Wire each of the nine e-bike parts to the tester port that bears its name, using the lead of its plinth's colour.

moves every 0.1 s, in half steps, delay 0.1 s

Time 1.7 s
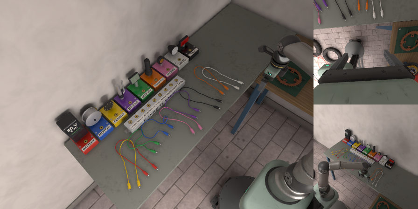C560 R614714399500600500570500572110e624633312

hold
R500496500
R500488500e500488500
R500484500e500482500
Re500488500
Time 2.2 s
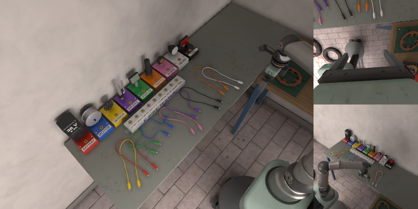C560 R614712399500600500570500572110e624632312

hold
hold
R500498500
hold
R498500500
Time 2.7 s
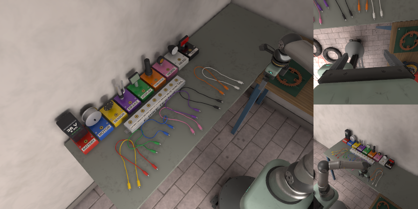C560 R614712399500600500570500572110e624630312

R476506501502500502500
R444512503505500505500
R410520505509500509500
R386526508514500512500
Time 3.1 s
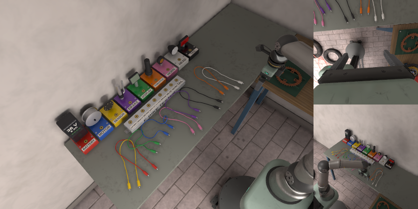C560 R608713399498600502570500572110e623630312

R374528507514500514500
R374528507514500516500
R374528509516500516500
R372528507516500516500
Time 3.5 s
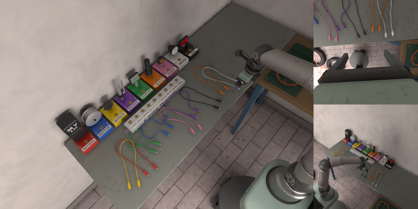C560 R582719401488599512570500572110e620631314

R372528507516500516500
R372528509516500516500
R372526509516500516500
R372528507516500516500
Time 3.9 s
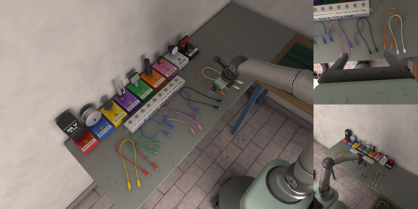C560 R553726402477594523570499572110e613633320

R372528507516500516500
R372528509516500516500
R372526511516500516500
R374526509516500516500
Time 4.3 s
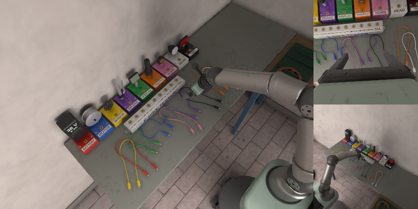C560 R525732404466588534570500572110e602638328

R372528509516500516500
R374528509516500516500
R392524509514500514500
R414518506511500511500
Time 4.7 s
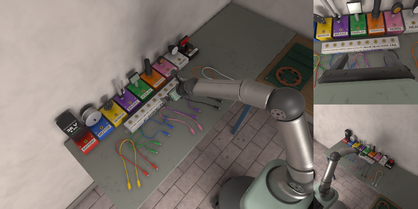C560 R497738406456579543570500571110e584647331

R448510506
R476504505
hold
hold
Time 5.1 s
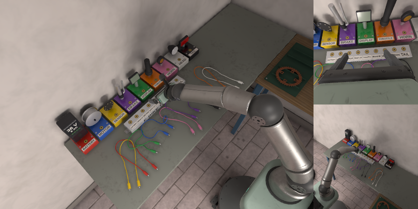C560 R484741406453575547570500571110e574653330

R500500500
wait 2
R509470493500500500460
R524440485500502500460
R555424475498504498460
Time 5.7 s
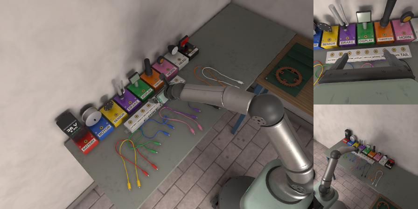C560 R485738406453575547570500571098e575651329

R581434472491504491460
R592466479475506477469
R587504486459506461500
R581530490452500453500
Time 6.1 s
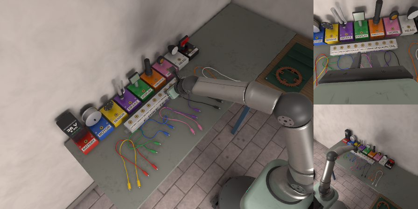C560 R501725401461582542573500569027e588642325

R583542490450494454500
R582554494452486453500
R578564497454478451500
R576574497458476451500
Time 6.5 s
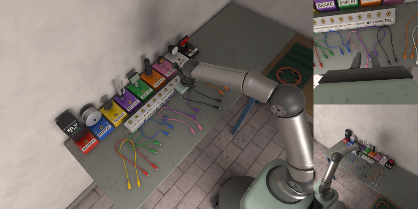C560 R518734399492599508569500572027e587648336

R570582498460476450500
R560590499464476448500
R550594500468474448500
R532586500475478457500
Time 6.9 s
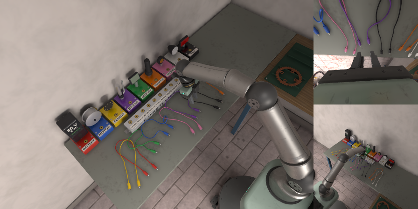C560 R534751398530593480555500584027e577666350

R518572500484482470500
R510548499492488483500
R504524498497494492500
R500508502
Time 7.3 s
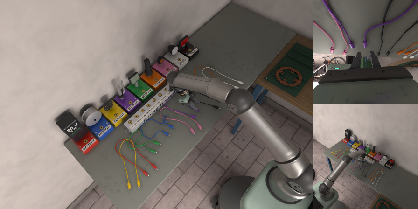C560 R539767398555579474542500591027e567684356

hold
R500502500
hold
R500502500
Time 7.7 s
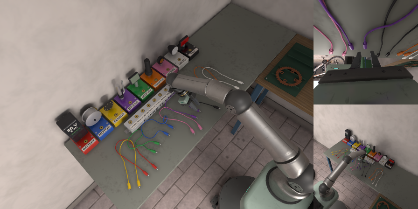C560 R539768398556579475542500591027e566685356

R500512500500502500500
R500524500500506500500
R500530500500508500500
R500528500500506500500
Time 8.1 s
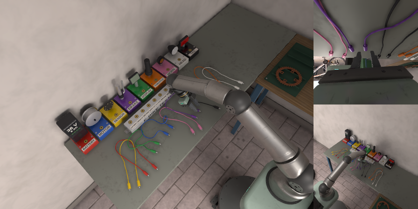C560 R539771398556579473543500590027e566687357

R500520500
R500512500
hold
hold
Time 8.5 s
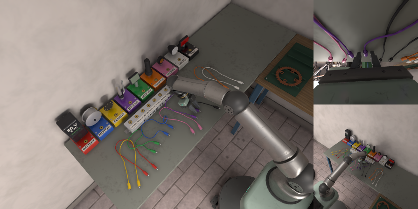C560 R539775398555579472546500589027e565690358

hold
R500500500500500500472
hold
hold
hold
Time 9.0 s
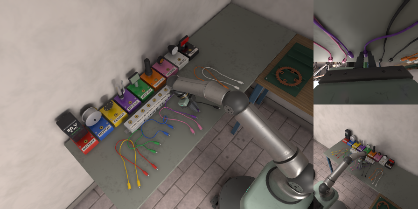C560 R539775398555579472546500589012e565690358

R496486500503502506500
R492464503506506515500
R485446508513510525500
R471442514520514534500
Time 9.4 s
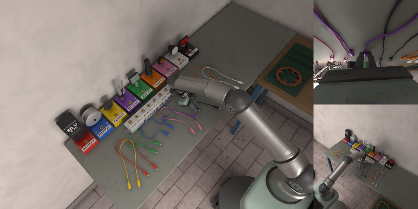C560 R538772399550582473548500588012e567685358

R458444519525518539500
R449448524527518541500
R439454527529518539500
R431460532529518539500
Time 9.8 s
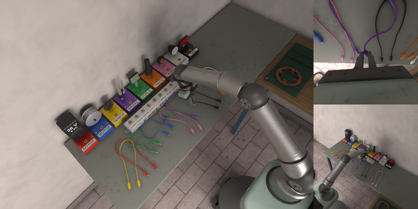C560 R529760403522596484558500581012e576669353

R426470535531516539500
R424476535533516538500
R420482536535514538500
R420490538537506538500
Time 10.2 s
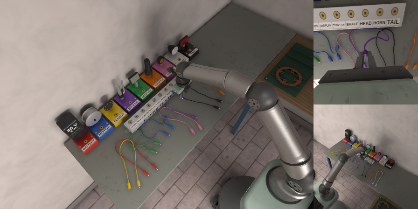C560 R513752410493600506568500573012e579661348

R422500536537500536500
R428506535537498536500
R435516530537496538500
R445526525537496538500
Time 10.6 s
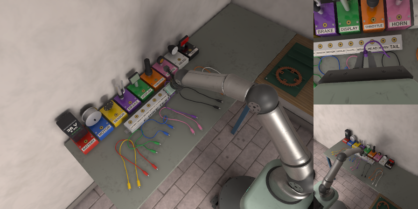C560 R496751418466588533570500571012e577660344

R458532519534498534500
R473536511528498529500
R487530506519498520500
R496520502509500509500
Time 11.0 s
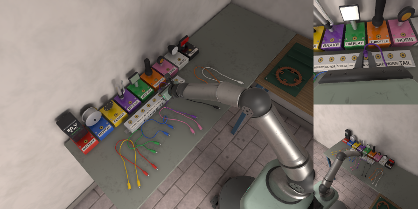C560 R487757422445566551568501573012e571663343

R498510498504500502500
hold
hold
R500500500
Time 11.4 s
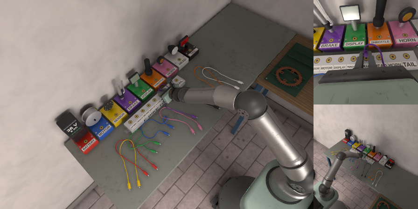C560 R486760422442562554568500573012e569665342

hold
R500504500
R500514500
R500520500
R500520500
R502522498
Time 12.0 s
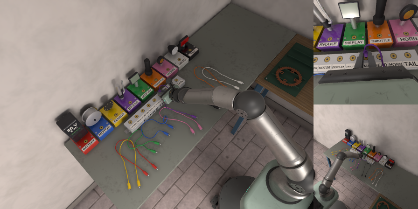C560 R486762422442562554568500573012e568667343

R502528498
R502540498
R502544500
R504540500
